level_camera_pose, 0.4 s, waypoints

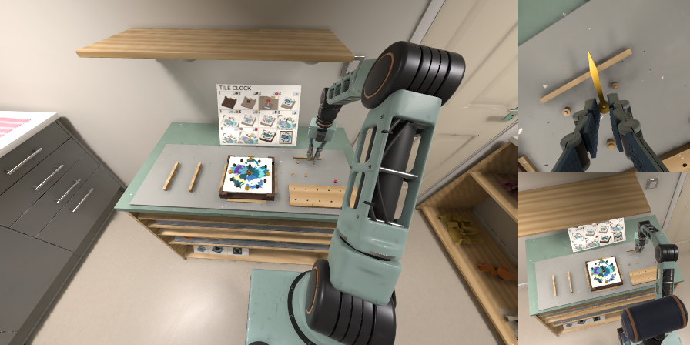R 251 564 581, 0 100 0, 95 1 -30, 14. Base. Camera 1491, 0 76 65, 100 0 0
R563641395500600500595501470014 B500500500

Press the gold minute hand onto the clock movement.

R528635385500600500598500481008
